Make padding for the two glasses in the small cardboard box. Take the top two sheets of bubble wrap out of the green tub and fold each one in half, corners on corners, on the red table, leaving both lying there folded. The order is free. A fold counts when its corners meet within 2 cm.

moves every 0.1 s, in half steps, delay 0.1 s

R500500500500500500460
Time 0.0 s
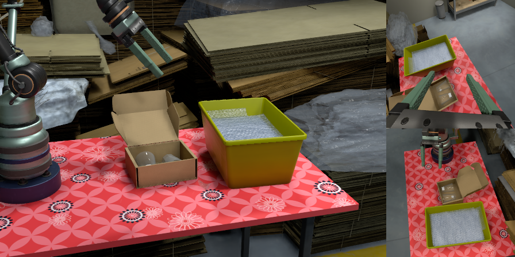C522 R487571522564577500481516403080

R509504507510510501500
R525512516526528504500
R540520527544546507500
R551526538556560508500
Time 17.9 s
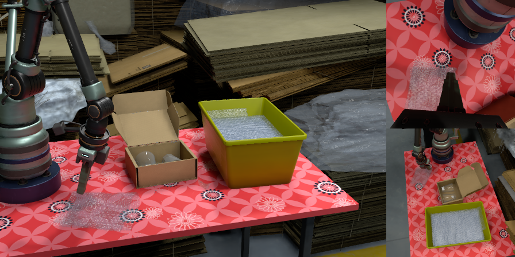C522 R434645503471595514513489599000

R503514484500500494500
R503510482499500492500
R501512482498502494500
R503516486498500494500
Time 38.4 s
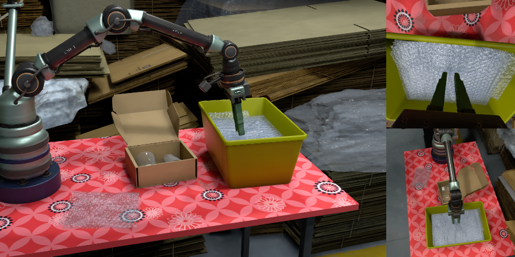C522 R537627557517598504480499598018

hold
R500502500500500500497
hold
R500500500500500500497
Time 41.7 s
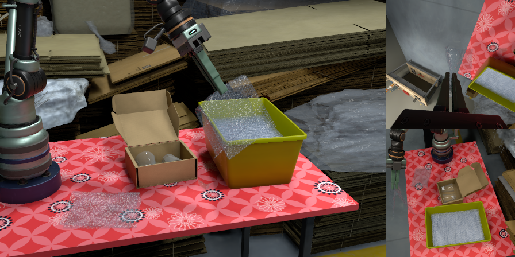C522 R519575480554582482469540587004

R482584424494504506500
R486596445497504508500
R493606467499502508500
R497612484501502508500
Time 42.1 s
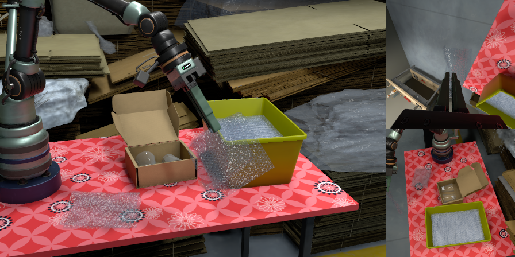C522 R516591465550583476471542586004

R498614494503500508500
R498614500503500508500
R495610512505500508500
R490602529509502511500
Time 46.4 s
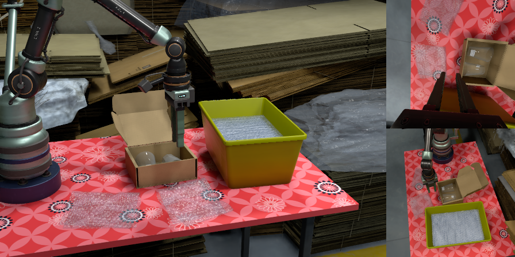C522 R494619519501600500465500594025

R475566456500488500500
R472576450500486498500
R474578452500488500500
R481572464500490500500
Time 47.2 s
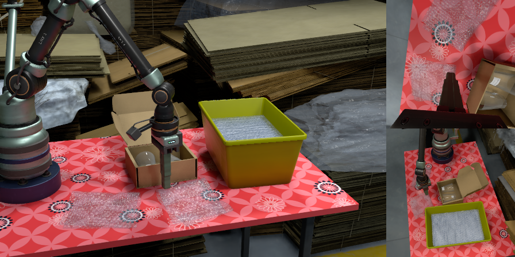C522 R487644506500600500454500589000

R509516487
R511512487
R513512485
R511512485
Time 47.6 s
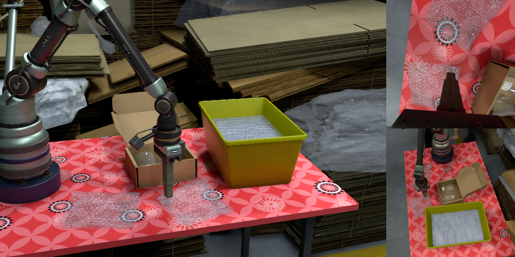C522 R489648504500600500454500589000

R507508491
hold
hold
hold
R500504502
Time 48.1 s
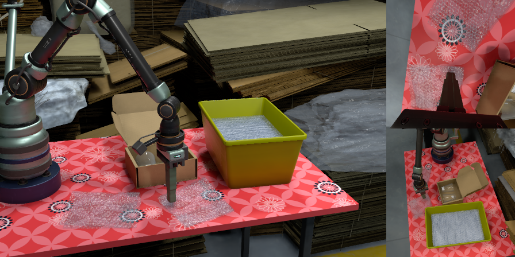C522 R490650502500600500454500589000

R500508502
R500510502
R500510502
hold
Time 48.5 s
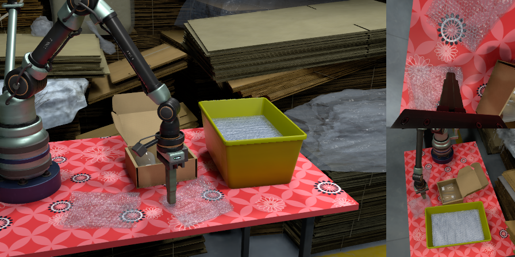C522 R490651502500600500454500589000

R498506502
hold
hold
R498490502
R498474502
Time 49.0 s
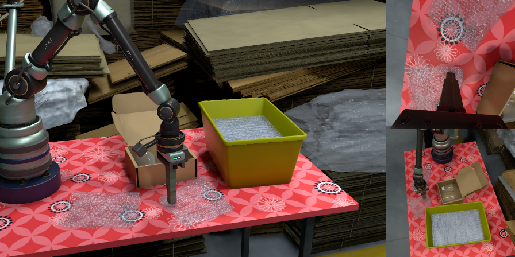C522 R490651502500600500454500589000

R500462500
R500458500
R498456502
R500452506
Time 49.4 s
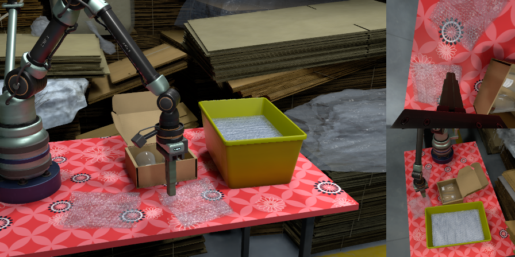C522 R490644502500600500454500589000

R504442520
R507434537
R510428555
R511430563
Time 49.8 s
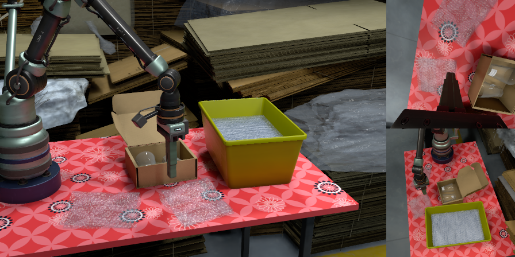C522 R491633506500600500454500589000

R510438557
R507454543
R504474524
hold
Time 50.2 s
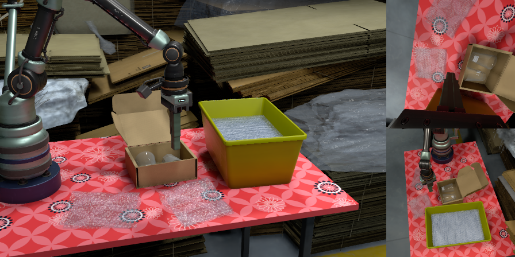C522 R493620517500600500454500589000

hold
hold
hold
R500472500500500500540
R500440500500500500540
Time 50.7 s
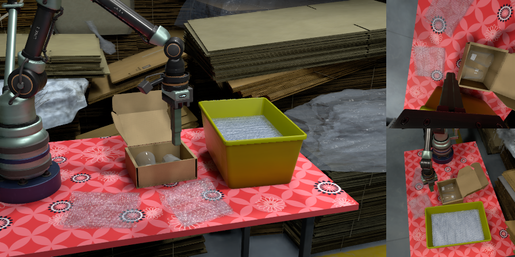C522 R493619519500600500454500589000

R500410500500500498540
R500394500500500496540
R504388500499500488540
R508394501500500478500
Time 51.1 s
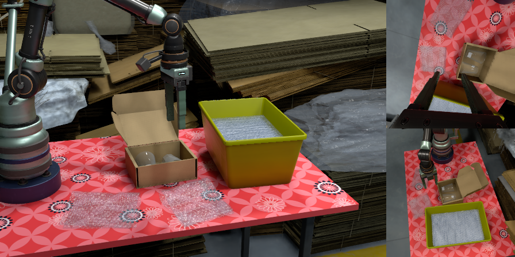C522 R493603519502600500454501589061

R512414499499500468500
R514432499499500462500
R514450499499500460500
R514460499499500460500
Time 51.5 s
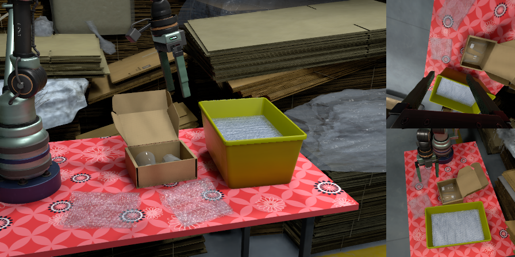C522 R496584518523597499456511589080

R514464499499500462500
R516464499499500462500
R516464501499500460500
R514466501499500460500
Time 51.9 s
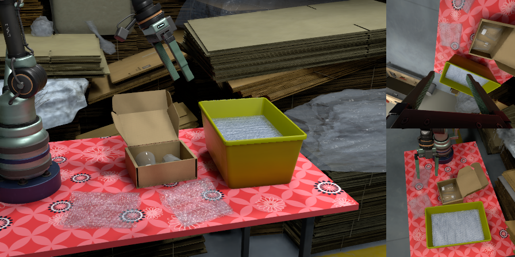C522 R499576518549587498461524589080

R512470499499500466500
R510476499498500474500
R506486500499500486500
hold
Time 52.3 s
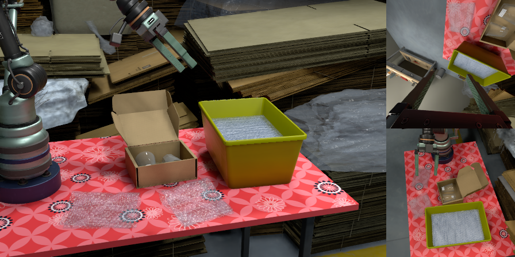C522 R501570518569572497468534588080

hold
R500500500500500500500
hold
hold
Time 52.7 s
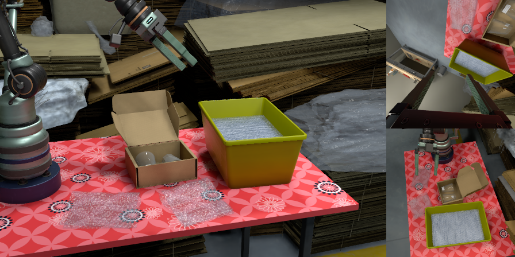C522 R502569518571571497468535588080

hold
hold
hold
hold
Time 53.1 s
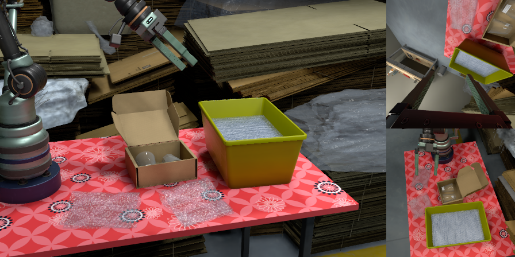C522 R502569518571571497469535588080

done
